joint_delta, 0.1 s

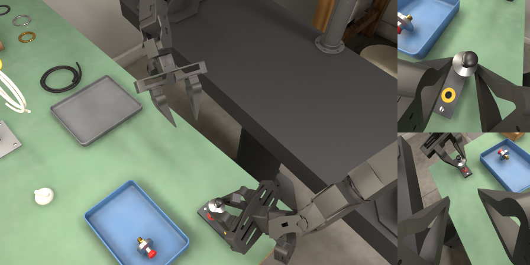R joints 53 25 89 38 28 127, 367 38 147, 17 71 -69, 98 -22 1, 46. L joints 22 18 129 100 35 38, 407 209 46, 29 -72 -63, -95 -31 -8, 34. Camera 626 416 706, -37 -47 -80, -79 61 1

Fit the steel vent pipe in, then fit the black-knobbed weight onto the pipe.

L500505499506502495490
